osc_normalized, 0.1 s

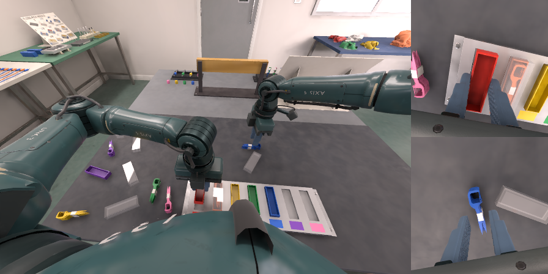R 527 -78 56, -1 0 -100, -98 -20 1, 26. L 296 77 59, 1 0 -100, 13 -99 0, 25. Base. Head 13 46. Camera 108 18 468, 68 16 -72, 22 -97 0

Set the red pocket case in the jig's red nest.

[0.005, 0.008, -0.012, 0.000, 0.000, -0.014, 0.58, -0.007, -0.003, -0.026, 0.000, 0.000, 0.000, 0.65, 0.000, 0.000, 0.000, 0.000, 0.000]
